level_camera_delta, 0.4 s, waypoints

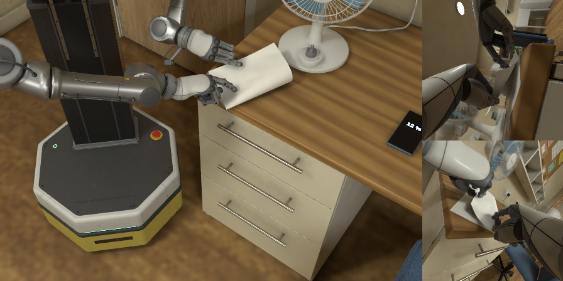R -5 1017 969, 43 90 7, 88 -43 18, 0, tips 27 85 102, 31 119 131, 5 44 70, -11 41 64. L 61 970 1086, 89 45 -1, -28 56 78, 0, tips 17 -44 135, 18 -58 136, 7 -48 68, -11 -47 60. Camera 1764, -1 77 64, 100 1 0

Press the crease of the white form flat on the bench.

R500520500500502499500t500501500i500499500m500500499r500500500 L500501500500500499500t499499498i500501498m500501504r500502504
